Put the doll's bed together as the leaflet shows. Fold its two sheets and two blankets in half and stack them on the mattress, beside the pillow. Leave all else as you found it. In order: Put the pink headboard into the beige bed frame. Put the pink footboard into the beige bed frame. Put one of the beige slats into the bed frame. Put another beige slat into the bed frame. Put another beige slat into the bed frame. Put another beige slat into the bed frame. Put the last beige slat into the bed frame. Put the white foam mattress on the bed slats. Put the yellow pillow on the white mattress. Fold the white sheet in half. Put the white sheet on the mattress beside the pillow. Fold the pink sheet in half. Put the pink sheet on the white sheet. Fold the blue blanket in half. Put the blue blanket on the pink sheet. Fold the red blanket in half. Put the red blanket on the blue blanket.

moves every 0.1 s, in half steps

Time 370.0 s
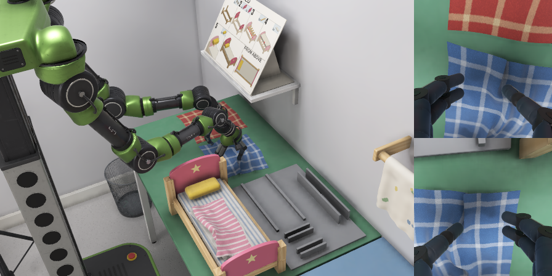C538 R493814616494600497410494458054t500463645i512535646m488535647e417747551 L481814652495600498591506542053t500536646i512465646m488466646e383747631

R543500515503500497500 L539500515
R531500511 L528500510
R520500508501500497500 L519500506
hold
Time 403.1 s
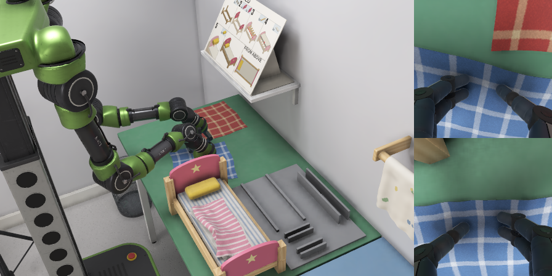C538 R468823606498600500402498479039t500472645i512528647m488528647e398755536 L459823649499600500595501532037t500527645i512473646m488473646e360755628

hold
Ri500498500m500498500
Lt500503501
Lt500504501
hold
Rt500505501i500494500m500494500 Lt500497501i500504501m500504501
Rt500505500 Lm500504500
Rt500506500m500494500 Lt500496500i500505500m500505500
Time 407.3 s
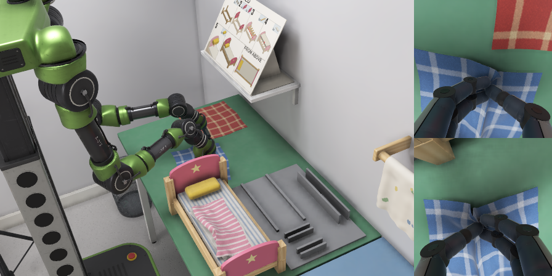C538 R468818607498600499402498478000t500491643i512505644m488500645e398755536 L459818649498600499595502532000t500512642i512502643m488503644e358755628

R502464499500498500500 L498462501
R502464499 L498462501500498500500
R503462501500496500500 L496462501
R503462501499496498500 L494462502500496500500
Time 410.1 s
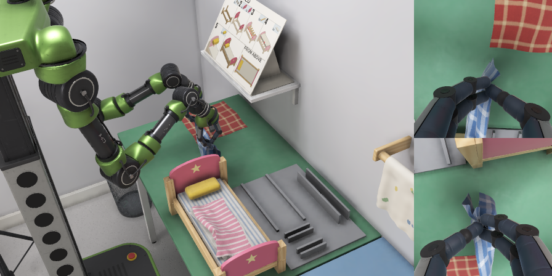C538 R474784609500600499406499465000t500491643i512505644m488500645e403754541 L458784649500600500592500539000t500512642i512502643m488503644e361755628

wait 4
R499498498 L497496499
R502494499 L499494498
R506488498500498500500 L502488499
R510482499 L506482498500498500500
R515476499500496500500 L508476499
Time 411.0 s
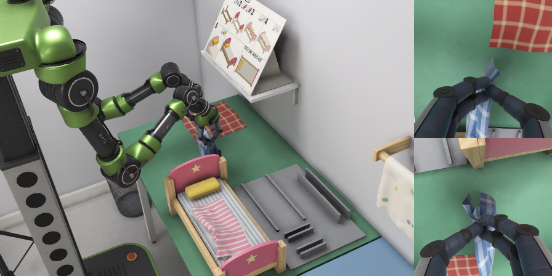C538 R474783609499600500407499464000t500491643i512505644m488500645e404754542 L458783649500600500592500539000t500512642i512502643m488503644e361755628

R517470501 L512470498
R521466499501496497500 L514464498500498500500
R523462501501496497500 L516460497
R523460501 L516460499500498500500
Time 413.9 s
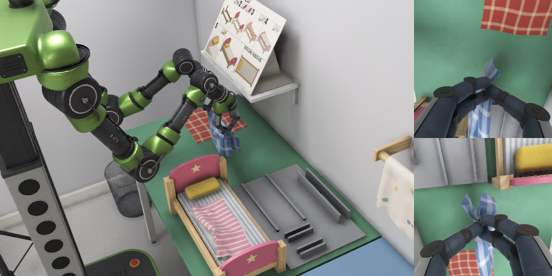C538 R493764599500600500409500458000t500491643i512505644m488500645e420749540 L474765637500600499591500542000t500512642i512502643m488503644e382750620

B501451499
B502445499
B502440500
B502437500
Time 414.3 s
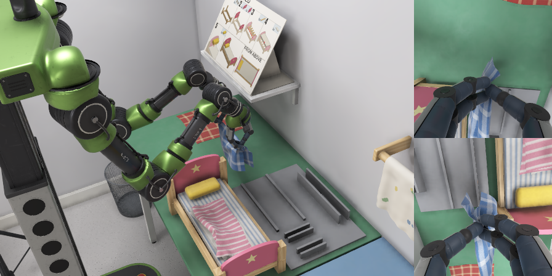C538 R504764576500600500409500458000t500491643i512505644m488500645e430749519 L485765614500600499591500542000t500512642i512502643m488503644e392750599

B501434500
B501433500
B502433500
B502435499
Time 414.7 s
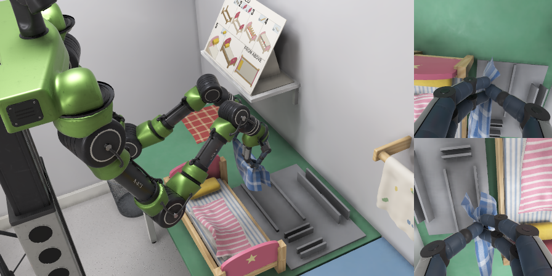C538 R516764549500600500409500458000t500491643i512505644m488500645e443749493 L497764587500600500591500542000t500512642i512502643m488503644e405750572

B502437499
B501441500
B501447500
B501454500
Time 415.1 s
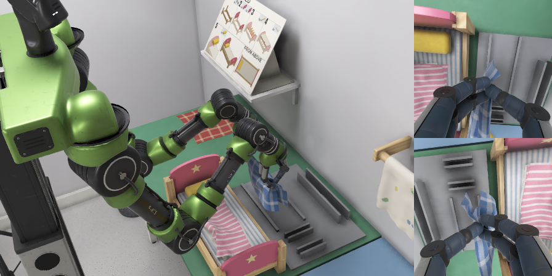C538 R527765526500600500409500458000t500491643i512505644m488500645e454749469 L509764564500600500591500542000t500512642i512502643m488503644e416750549

L495498504 B501460500
B501468500
B501477499
B500486499
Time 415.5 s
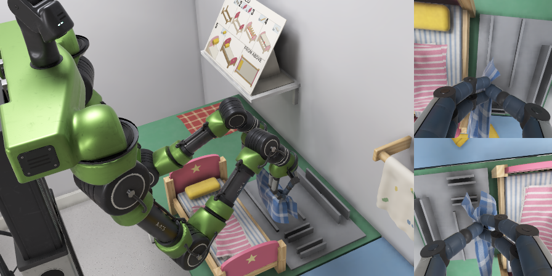C538 R533765514500600500409500458000t500491643i512505644m488500645e460749456 L514764553500600500591500542000t500512642i512502643m488503644e422750536

hold
hold
hold
hold
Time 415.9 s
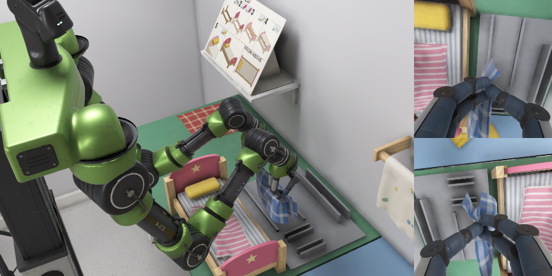C538 R532764515500600500409500458000t500491643i512505644m488500645e461749455 L514764553500600499591500542000t500512642i512502643m488503644e423750535

hold
hold
hold
hold
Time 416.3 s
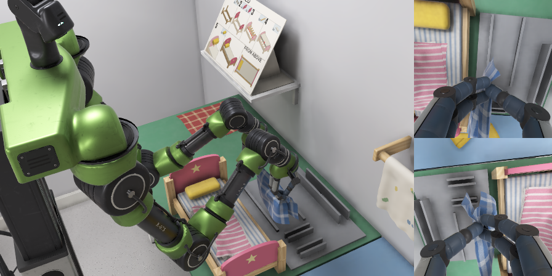C538 R533764514500600500409500458000t500491643i512505644m488500645e461749455 L514764553500600500591500542000t500512642i512502643m488503644e423750535

hold
hold
R496498499 L496498499
R494498496 L492498496
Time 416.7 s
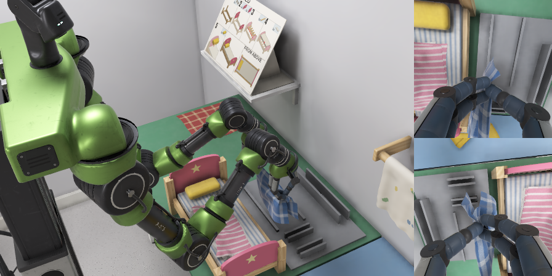C538 R533764515500600500409500458000t500491643i512505644m488500645e461749455 L514764553500600499591500542000t500512642i512502643m488503644e423750535

R488500496 L487500494
R483500493 L481500494
R477500493 L474500492
R474498492 L472498490501500497500
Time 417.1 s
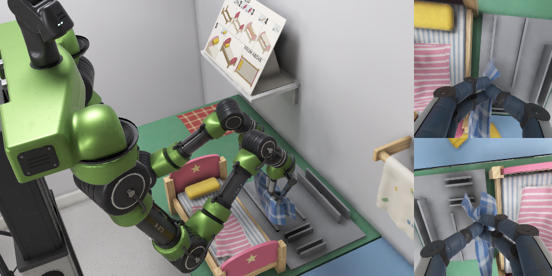C538 R530765514500600500409500458000t500491643i512505644m488500645e459749454 L511765552500600500591500542000t500512642i512502643m488503644e421751534

R472498492501500497500 L469500489
R473500490 L469498489
R473500490 L467500490
R473500490 L467500490
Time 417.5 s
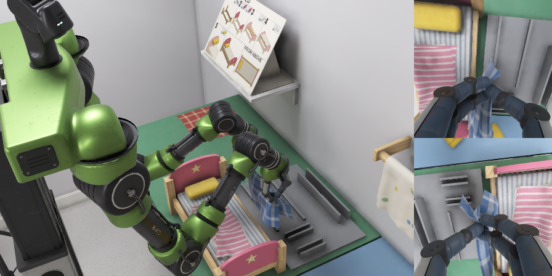C538 R526765512501600501409501458000t500492643i512505644m488498644e456751451 L506765550501600500591499542000t500512642i512502643m488503644e416752533

R472500490 L469500489
R472500490 L469502489502498499500
R472500490 L469500489
R472502490499498498500 L469502489
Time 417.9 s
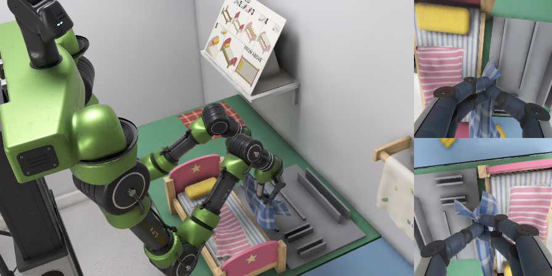C538 R521765511501600501409502458000t500492642i512505644m488498644e453752449 L501765549501600501591498542000t500512642i512502643m488503644e411754532

R472502490 L469500489
R472502490 L469502489
R472502490502498499500 L469502489499498498500
R473502490 L469502489
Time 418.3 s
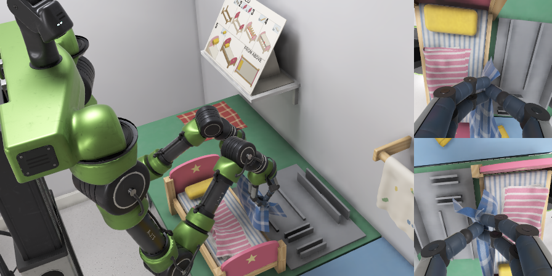C538 R517765510502600501410503457000t500492642i512505644m488498644e449753447 L496765547502600501590498543000t500512642i512502643m488503644e406755531

R473502490t500516492 L469504489501498497500
R473504488500498500500 L471502489502498499500
R473502490499498498500 L468504487
R473504490499498498500 L470502487500498500500
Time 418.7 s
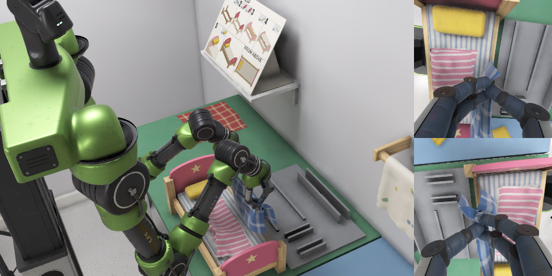C538 R512766508503600501410503456000t500493642i512505644m488498644e446754444 L491766545503600501590497544000t500512642i512502643m488503644e401756531

R473506490499498498500 L471504489500498500500
R475508489 L471506489501498497500
R478512490501498497500 L473510490
R482516491i500487494 L475514489501498497500
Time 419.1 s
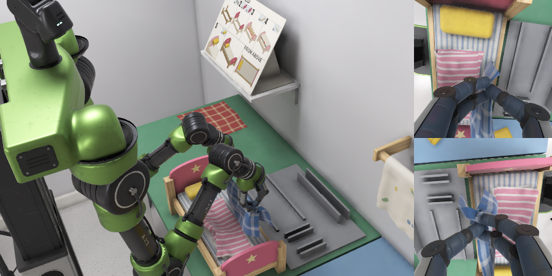C538 R509767507504600501411504455000t500493642i512505644m488498644e443755441 L487767543504600502590496544000t500512642i512502643m488503644e395756530

R485520494 L479518492
R487522494501500497500 L482522491501500497500
R490522495503500497500 L487524494501500496500
R492522496503500495500 L490524495503500495500
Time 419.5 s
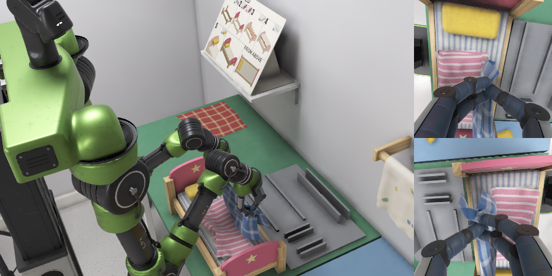C538 R507772506505600503411506455000t500493642i512505645m488498644e440756437 L484771542505600502589494545000t500512642i512502643m488503644e390757530

R495520497 L492522496
R495518497501500497500 L493520498
R497516497501500497500 L496518499501500497500
R497512499 L496514499
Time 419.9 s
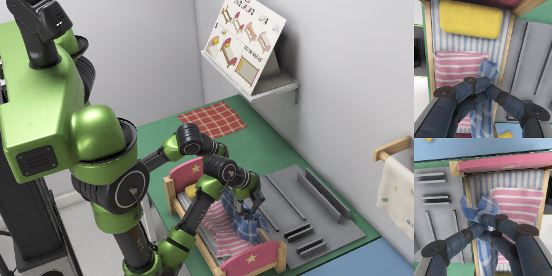C538 R506775506507600503411508455000t500493642i512506645m488498644e438756435 L484775542507600503589492545000t500512642i512502643m488503644e386756529

R497508499501500497500 L497510499501500497500
R497504499 L497504499
hold
L497500499
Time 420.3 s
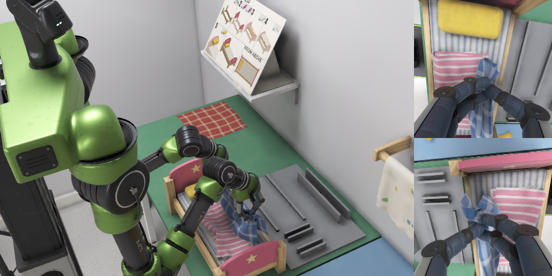C538 R506776506508600504411509455000t500493642i512506645m488498644e437756434 L484776542508600504589491545000t500512642i512502643m488503644e385756529

hold
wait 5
R497498497 L497498499
R492498496 L493498498501500497500
R487498494501502497500 L487496494
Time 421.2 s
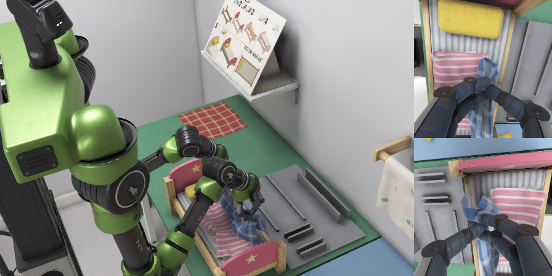C538 R506776506508600504411509455000t500493642i512506645m488498644e437756434 L483776542508600504589491545000t500512642i512502643m488503644e384756529

R482496489503502495500 L482496491503500495500
R477494487504502492500 L477496489504500492500
R472494486504502492500 L475498487505500490500
R470498487504502492500 L474500485505500490500
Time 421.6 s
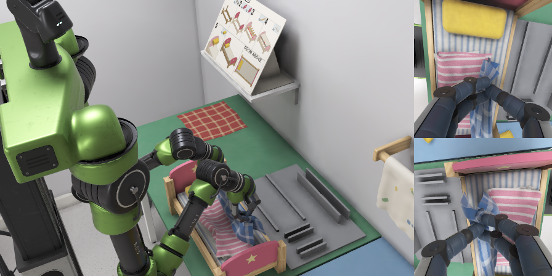C538 R503775504511599505411512456000t500493642i512506645m488498644e434757430 L480775540512599506589487544000t500512642i512502643m488503644e379756530

R470502487506500492500 L474504485505502490500
R470508485505500490500 L475508487505502490500
R470510485505500490500 L475512489506502487500t500485493
R470512485505502490500 L475514489506500487500
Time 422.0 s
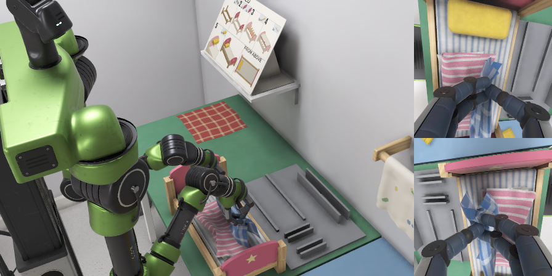C538 R498776502516598508412518457000t500493642i512506645m488498644e429756423 L477777538518598509588480543000t500512642i512502643m488503644e370755531

R472512486505502490500 L475514489506500487500
R472514486506502487500 L475516489506502487500
R472516486506502487500 L478516490506502487500
R473516488506502487500 L480518490506502487500
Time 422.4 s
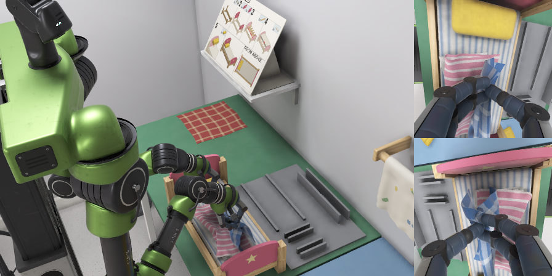C538 R494778500523597511413526459000t500493642i512506645m488498644e425755415 L473779537525596512587472542000t500512642i512501643m488503644e361752533

R475516487506502487500 L480518492504502488500
R475518487506502485500 L480518492504502488500
R475520487506500485500 L480518492506502487500
R477520489506500485500 L482518491506500487500
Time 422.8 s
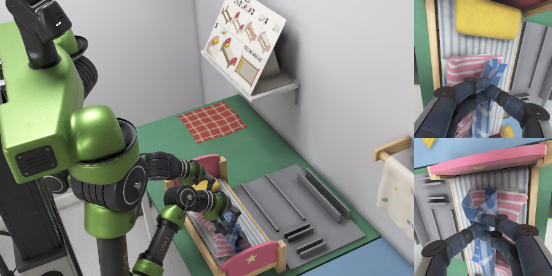C538 R490781498531594514415534460000t500493642i512506645m488498644e423753406 L470782535532594515585465540000t500512642i512501643m488503644e354750536

R477520489508500487500 L482518491506500487500
R477520489508502487500 L482518491506500487500
R480518490508500487500 L482518491506500487500
R482518491506500487500 L482516491506500487500
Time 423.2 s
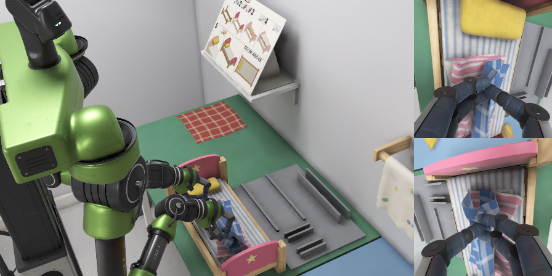C538 R486785496538591518417542462000t500493642i512506645m488498644e423751399 L467785534539590518582457538000t500511642i512501643m488503644e349747541

R484516490504500488500 L485514492504500488500
R485514492505500490500 L485512494503502491500
R487512494503500491500 L490510495504502492500
L492508496503500495500
